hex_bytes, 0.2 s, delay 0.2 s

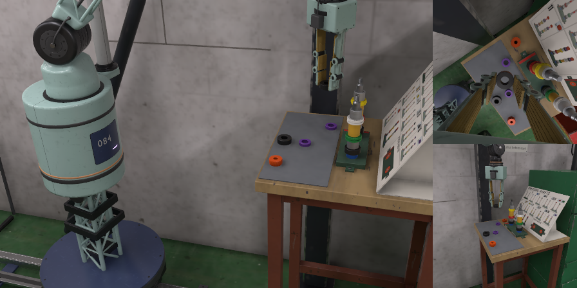R 301 615 1451, 0 100 0, 53 0 -85, 43. Base. Camera 1653, -3 49 87, 100 5 0

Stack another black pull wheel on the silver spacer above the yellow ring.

87E9956CE800800800CA0800800800
